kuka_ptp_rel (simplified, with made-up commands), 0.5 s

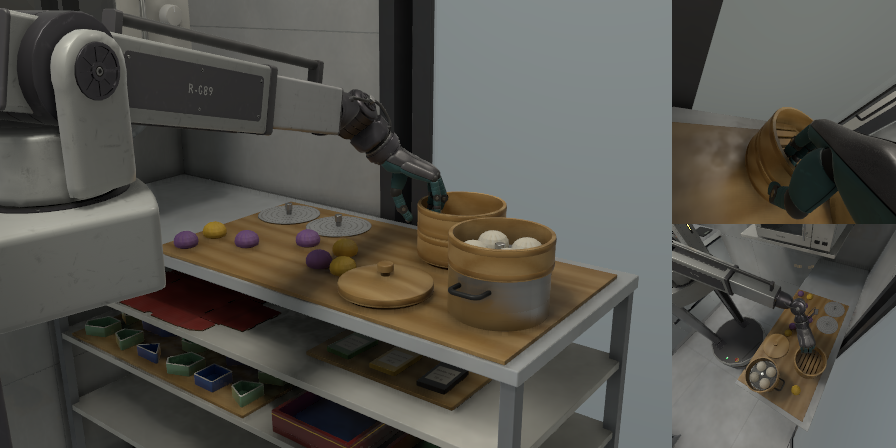R joints -22 77 180 -39 -55 69, 762 188 91, 6 -4 -100, 86 -50 7, 26, tips 15 27 122, 21 68 123, 4 68 123, -13 68 120, -28 71 108. Torso joints 697. Base. Camera -195 -826 523, 57 76 -31, 79 -61 -2

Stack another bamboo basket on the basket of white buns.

GRIP(12.7)
SET_thumb({thumb_x 0.3, thumb_y 5.3, thumb_z 0.9})
SET_index({index_x 0.0, index_y -6.8, index_z 0.1})
SET_middle({middle_x 0.0, middle_y -10.6, middle_z 0.0})
SET_ring({ring_x 0.0, ring_y -10.9, ring_z 0.0})
SET_little({little_x 0.6, little_y -10.1, little_z 0.4})
